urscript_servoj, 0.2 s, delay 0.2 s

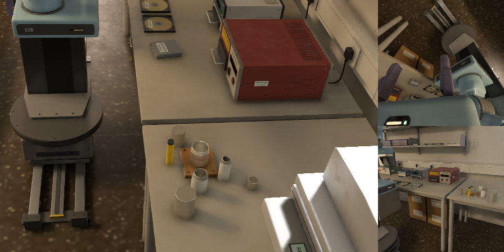R joints 75 39 87 114 -67 82 -143, 453 -114 332, 1 -1 -100, -52 -85 1, 72. Torso joints 505. Base. Camera 1939 229 1130, -74 16 -66, 14 99 8
servoj([1.3029, 0.6821, 1.5118, 1.9895, -1.1659, 1.4396, -2.5042])
rq_move(0)
set_torso([0.505])
set_base([0.000, 0.000, 0.0000])

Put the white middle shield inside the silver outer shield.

servoj([1.3024, 0.6831, 1.5106, 1.9884, -1.1661, 1.4404, -2.5059])
set_base([0.050, 0.000, 0.1302])
